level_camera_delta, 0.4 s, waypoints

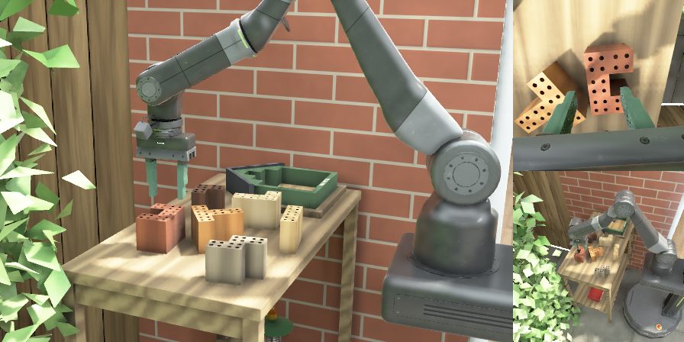R -176 407 1297, 0 100 0, -96 0 29, 52. Base. Camera 525, 0 27 96, 100 -1 0

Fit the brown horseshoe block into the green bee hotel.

R500559503500500501500 B500500500
